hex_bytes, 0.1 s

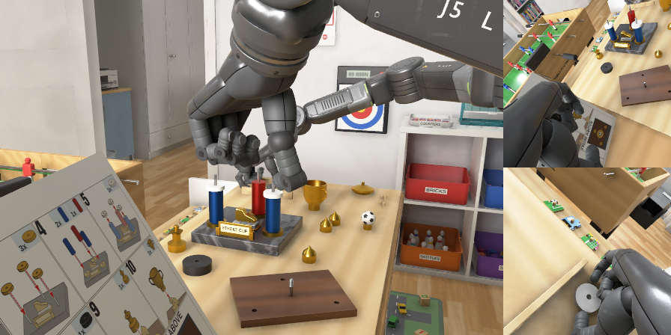R 19 379 1196, 0 99 -17, -100 0 1, 27, tips 16 17 106, 16 76 108, 6 43 74, -10 40 66, -22 39 60. L 11 125 418, 12 99 7, 54 0 -84, 29, tips 16 -16 107, 16 -77 108, 6 -44 74, -10 -40 66, -21 -39 60. Base. Camera 1125, 0 25 97, 100 0 0

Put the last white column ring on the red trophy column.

7FD7FE808800800800B738018158027FA7E3804800800800800800800800800800800800800800800800B30800800800800800800800800800800800800800800800800800800
